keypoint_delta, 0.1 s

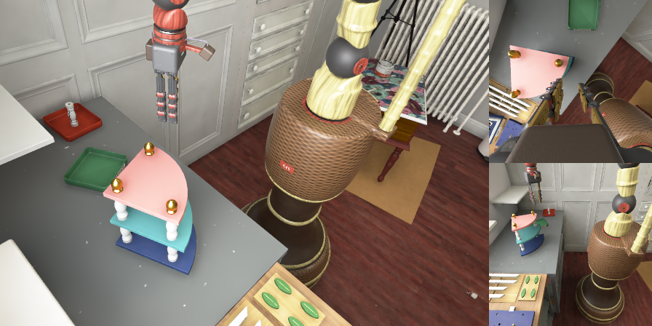R -110 501 665, -1 100 -1, 11 1 99, 34. Base. Camera 1628, 10 70 71, 99 -14 0

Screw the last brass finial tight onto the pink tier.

R515489509502501501502500501 B500500500
